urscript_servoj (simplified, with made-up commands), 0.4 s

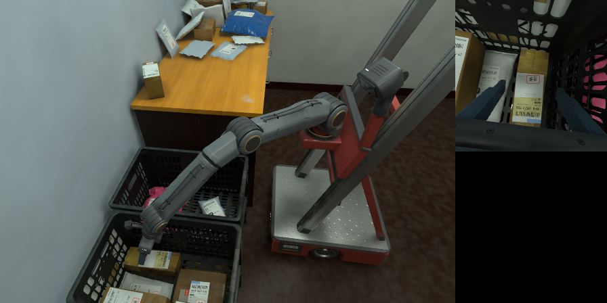R joints -40 76 49 -19 41 53, 822 511 424, 35 1 -94, 0 -100 -1, 101. Torso joints 336. Camera 378 977 1495, 13 -71 -70, -99 -15 -3
servoj([-0.7023, 1.3188, 0.8473, -0.3373, 0.7239, 0.9243])
rq_move(53)
set_torso([0.336])

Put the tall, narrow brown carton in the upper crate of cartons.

servoj([-0.6980, 1.1479, 0.9231, -0.3007, 0.8195, 0.8735])
